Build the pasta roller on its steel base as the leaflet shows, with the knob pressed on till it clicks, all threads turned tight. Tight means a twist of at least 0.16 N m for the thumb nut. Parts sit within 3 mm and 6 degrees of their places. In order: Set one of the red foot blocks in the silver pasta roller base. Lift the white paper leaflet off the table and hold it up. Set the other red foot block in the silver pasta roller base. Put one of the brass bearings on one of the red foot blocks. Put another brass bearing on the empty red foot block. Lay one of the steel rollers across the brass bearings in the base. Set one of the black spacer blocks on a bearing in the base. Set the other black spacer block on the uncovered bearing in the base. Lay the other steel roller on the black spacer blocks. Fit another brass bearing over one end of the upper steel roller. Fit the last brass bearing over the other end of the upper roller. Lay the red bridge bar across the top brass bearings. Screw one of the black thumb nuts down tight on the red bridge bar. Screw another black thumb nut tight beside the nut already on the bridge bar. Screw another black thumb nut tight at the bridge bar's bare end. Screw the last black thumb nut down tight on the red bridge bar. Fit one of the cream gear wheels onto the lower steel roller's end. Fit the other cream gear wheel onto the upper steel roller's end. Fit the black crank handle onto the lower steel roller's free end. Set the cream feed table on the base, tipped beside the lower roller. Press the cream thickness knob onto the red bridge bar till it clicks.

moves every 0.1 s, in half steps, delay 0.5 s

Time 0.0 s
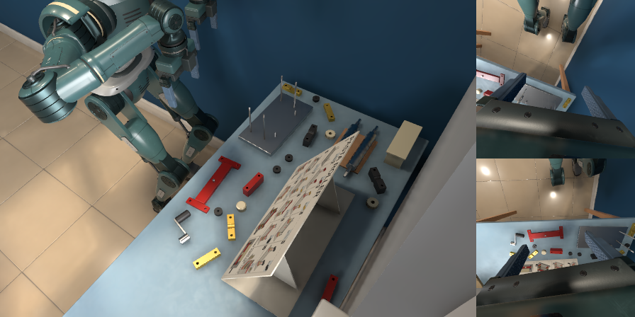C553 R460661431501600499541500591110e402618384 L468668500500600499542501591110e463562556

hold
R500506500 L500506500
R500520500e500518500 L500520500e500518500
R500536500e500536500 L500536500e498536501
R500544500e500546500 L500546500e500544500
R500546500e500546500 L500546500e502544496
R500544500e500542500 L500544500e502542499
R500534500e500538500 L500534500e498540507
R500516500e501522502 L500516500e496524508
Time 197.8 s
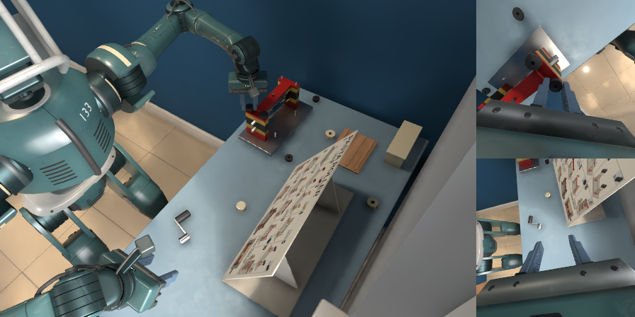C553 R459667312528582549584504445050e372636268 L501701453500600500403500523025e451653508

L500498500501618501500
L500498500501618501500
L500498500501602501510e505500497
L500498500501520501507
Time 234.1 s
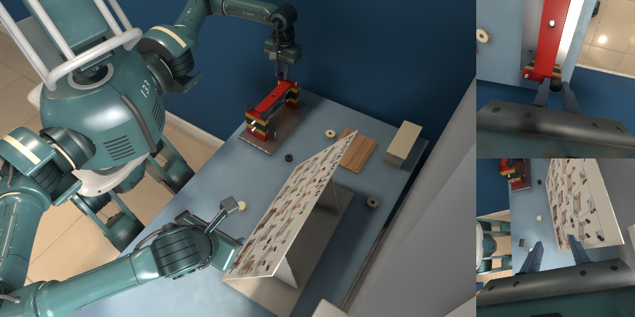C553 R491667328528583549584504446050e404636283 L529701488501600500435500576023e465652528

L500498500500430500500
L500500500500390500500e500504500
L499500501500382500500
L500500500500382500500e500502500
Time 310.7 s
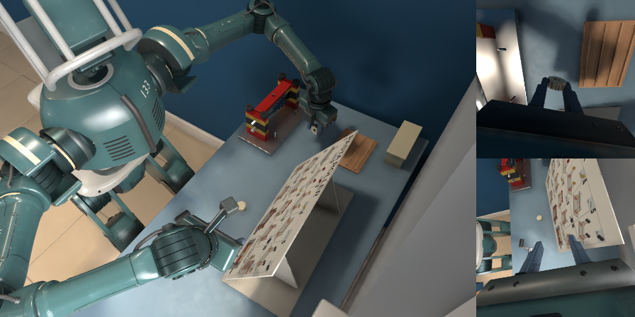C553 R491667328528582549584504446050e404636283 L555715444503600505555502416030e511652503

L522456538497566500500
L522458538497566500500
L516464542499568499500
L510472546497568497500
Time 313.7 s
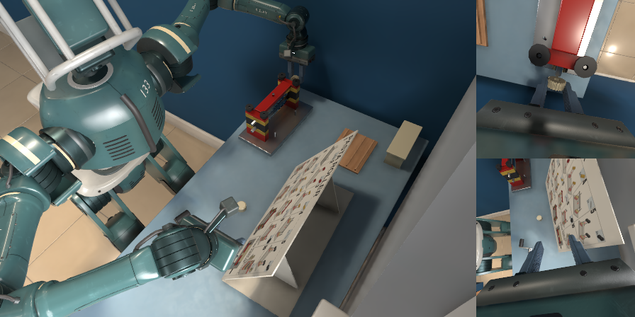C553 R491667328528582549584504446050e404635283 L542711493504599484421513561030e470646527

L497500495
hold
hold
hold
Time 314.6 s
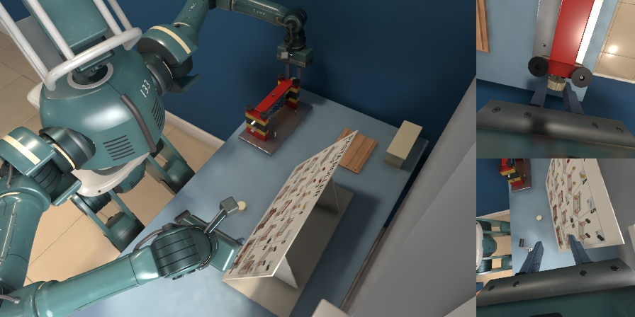C553 R491667328528582549584504446050e404635283 L541710490504599484422513561030e469646527

L501498499492500490500
L500498497483498480500e454516510
L500498497482498475500
L498498496485500478500
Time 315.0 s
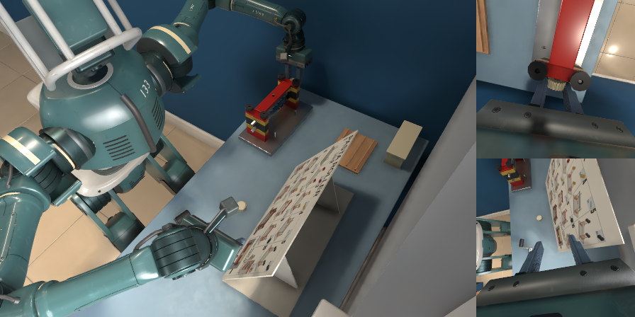C553 R491667328528582549584504446050e404635283 L540710489504599484422513561030e469646527

L497500495494500495500
L495500493505500510500
L494498492508500510500
L494498492
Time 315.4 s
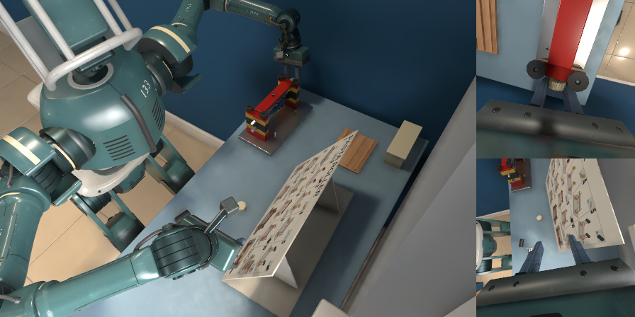C553 R491667328528582549584504446050e404636283 L540710489516595475424528558030e461648529

hold
hold
hold
L499500499497492503500
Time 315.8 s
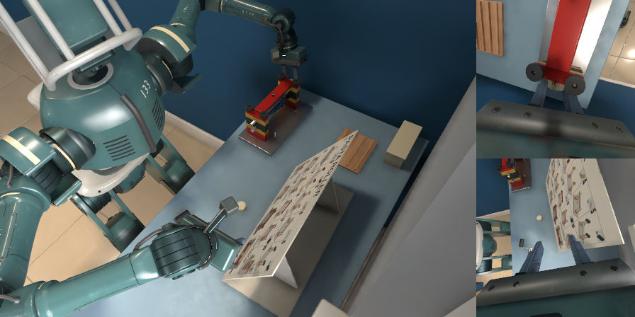C553 R491667328528582549584504446050e404636283 L539710488516596476424528558030e461647529

L500500500496484504500
L501500501497488503500
L503500503
L506500505
L507500507
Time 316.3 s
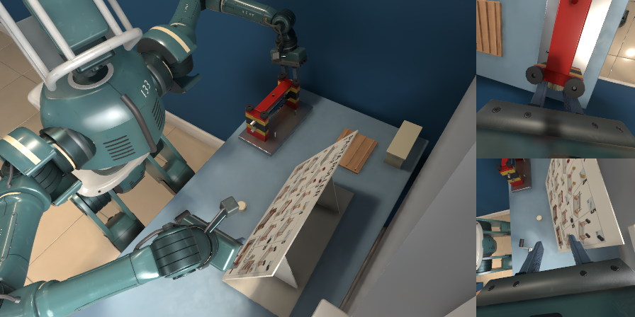C553 R491667328528583549584504446050e404636283 L539710488516596476423527558030e461647529

L504500504500504500500
L503498500501512499500
L500498497503510497500
L498498496501504499500
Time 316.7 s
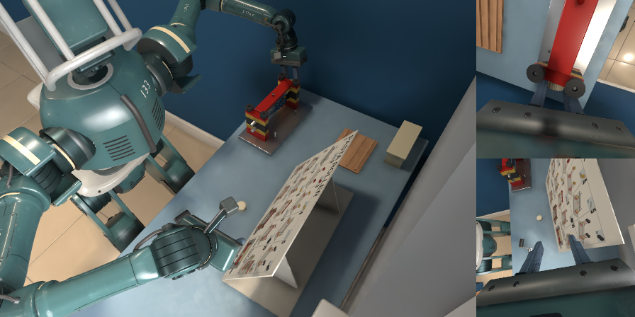C553 R491667328528582549584504446050e404636283 L539710488516596476420527554030e461647529

hold
L498500496
hold
hold
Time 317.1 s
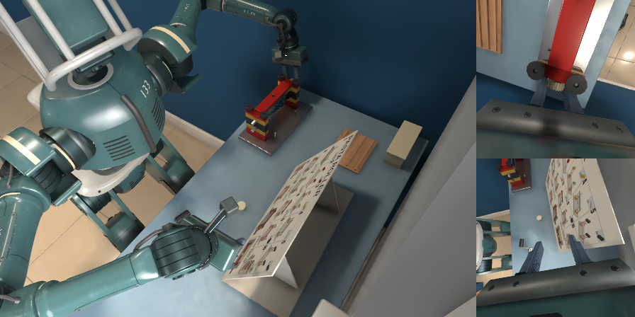C553 R491667328528582549584504446050e404636283 L539710489515596476423527558030e462647529

hold
L499498499499500499511
hold
L500500500
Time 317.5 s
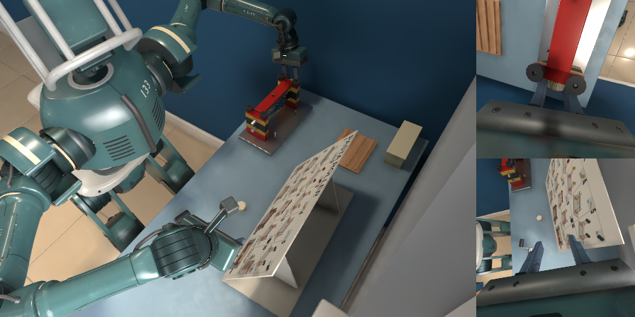C553 R491667328528582549584504446050e404636283 L539710488515596476423527559030e462647529

hold
R495508509494492497490 L499490504
R484522526487478494500 L496470510e490506502
R475536540478464491500 L495446517e486506504
R471542544472452489500 L497426519e489500503
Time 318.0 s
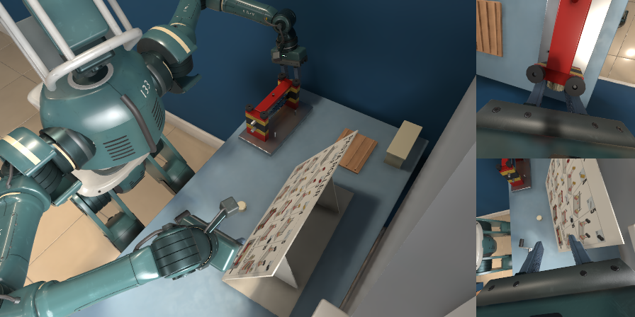C553 R491667328528582549584504446050e404636283 L539710488516596476424528559041e461647529

R471544544470446489500 L496418504
R473542543470442489500 L495418482
R474540538473440492500 L492436455
R475538537474440496500 L490464427
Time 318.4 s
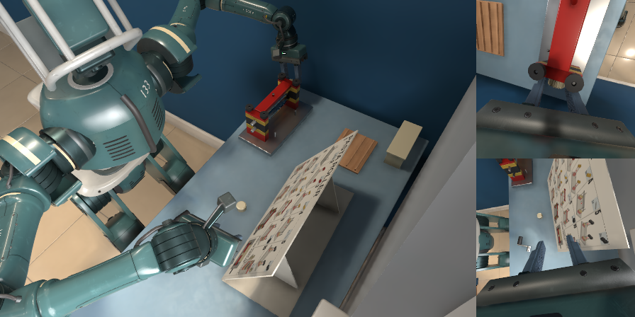C553 R489670332525585547590498456040e405636283 L538705489516596475424528558041e459648529

R476536535476440497500 L487486410e537502495
R478534534477440498500 L488498406
R476532532479440500500e542492522 L487500407
R478532531482438502500 L487500410
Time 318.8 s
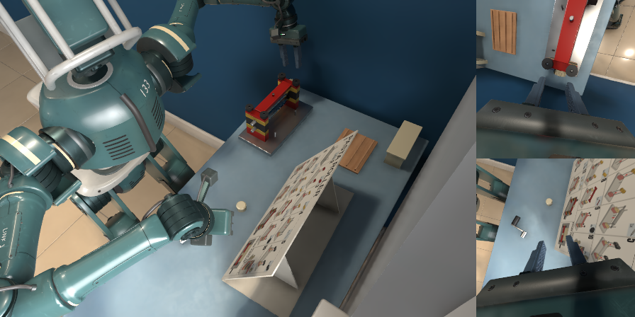C553 R483680342515593534599485499040e411636285 L537688488516596475424528558041e460646529

R478532531482438505500 L489500423
R478532531485438508500 L491500441
R478532531486436509500 L494500465
R476530532488436511500
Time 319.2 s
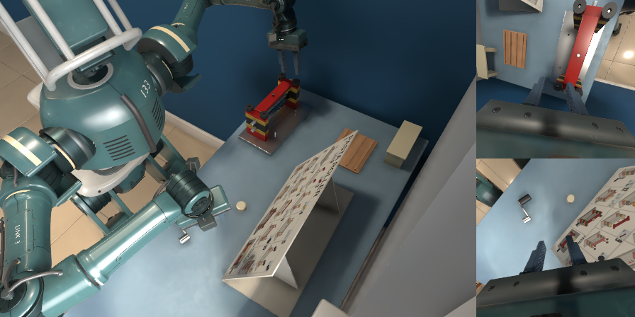C553 R478687349504598521588487546040e420636289 L535685469516596476424527559041e469646527

R476530532491438513500e552504541 L500500497
R478532534492438517500
R478532534494438519500
R476534535495438520500
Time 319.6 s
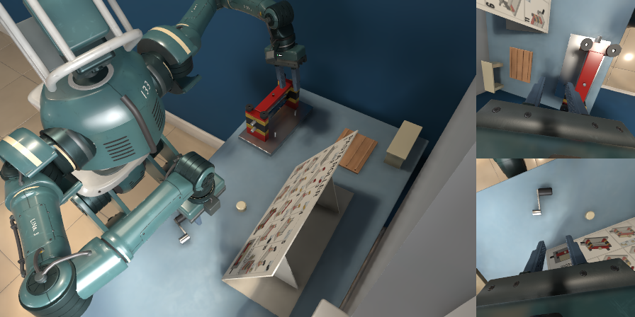C553 R472696357491599505551500586040e431637295 L532685453516596476424527558041e478645525

R475534537497440521500
R474536538497440524500
R471540541500442527500
R468546544503442530500
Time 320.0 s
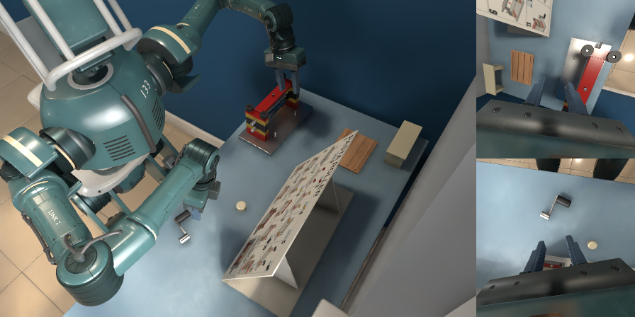C553 R468702364481598493511509599040e442639304 L532685452516596475424527558041e479645525

R471546536503452524500
R474544520502472515500
R482534505502488507500
R492516500
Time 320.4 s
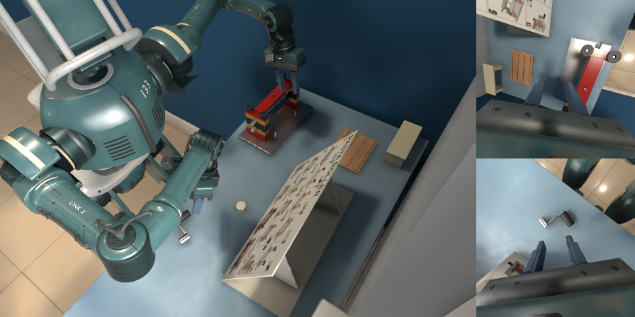C553 R462710372470593479464510593040e452646317 L532685452516596475424527558041e479645525

hold
hold
hold
R500516497
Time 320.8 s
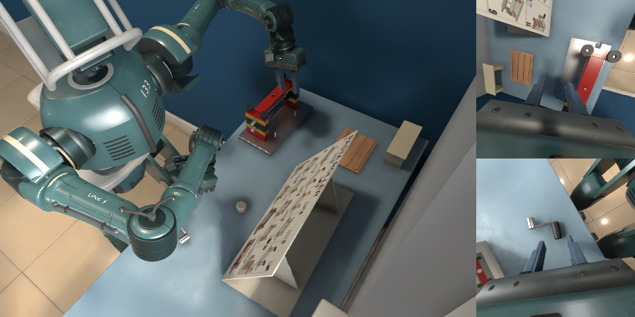C553 R455720378463588470437500577040e456653324 L532685452516596475424527558041e479645525

R498534493
R492540490
R488538489e495512493
R487532491
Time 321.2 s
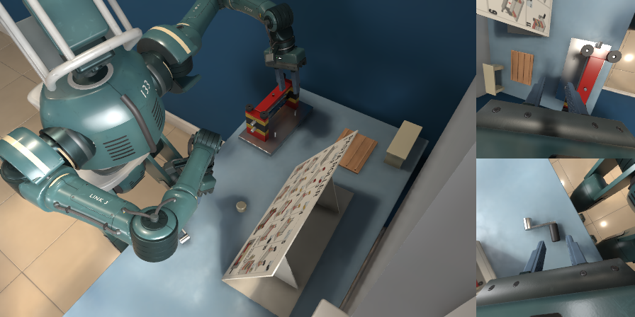C553 R455721379464588470437500577040e456654324 L532685452516596475424528558041e479645525

R488524492
R496512496
R499504499
hold
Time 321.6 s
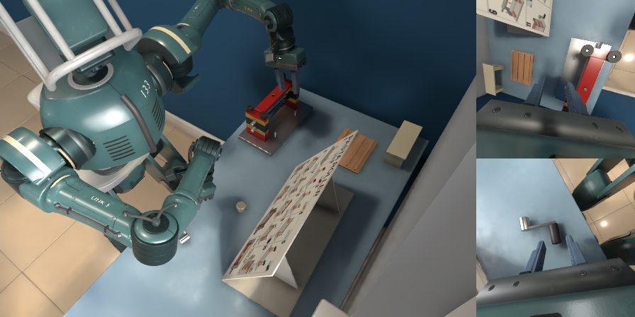C553 R454729377463588470437500578040e455657323 L532685452516596475424528558041e479645525

R500500500500502500471
hold
R500500500500500500500
hold
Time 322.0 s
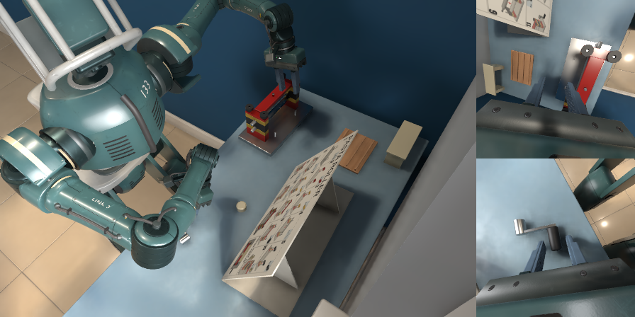C553 R452732376464588470437500577040e455658323 L532685452516596475424527558041e479645525

hold
hold
hold
hold
R510482507500510497500
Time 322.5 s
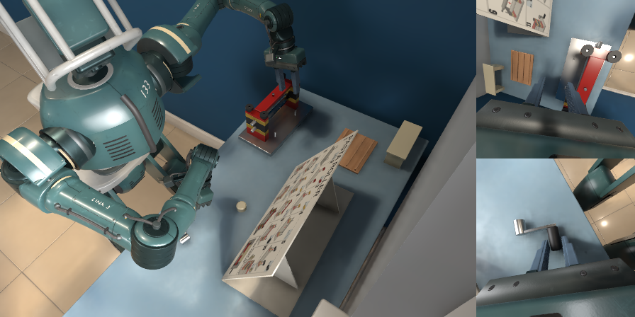C553 R452732376464588471437500578020e455659323 L532685452516596475424527558041e479645525

R521466516500520492500
R531470525499536486500
R539482535498552482500
R540488536498560482500
R539490535499560483500
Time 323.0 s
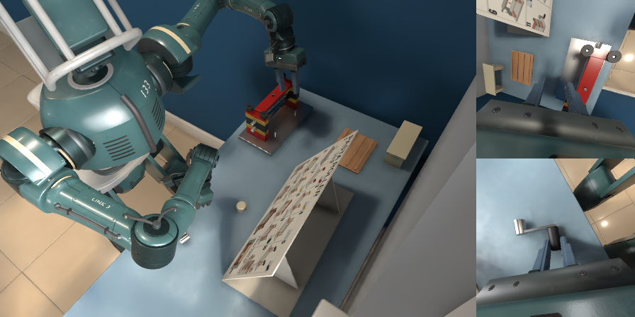C553 R453730376463589472439501580020e455658323 L532685452516596475424527558041e479645525

R534490531499560486500
R533492529501562487500
R533492529502562491500
R533492529503562494500
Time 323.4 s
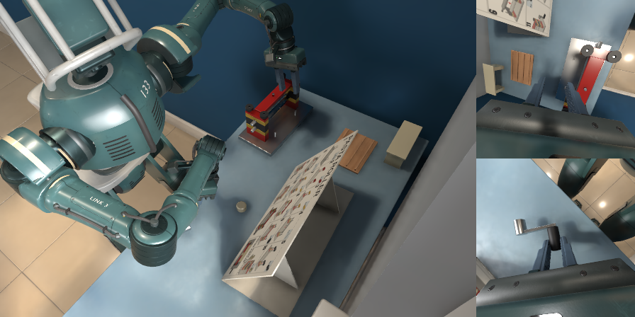C553 R461725383467593483472507596020e456656323 L532685452516596475424527558041e479645525

R530494530503562494500
R530494530503562497500
R530492527504562501500
R530492527506562503500
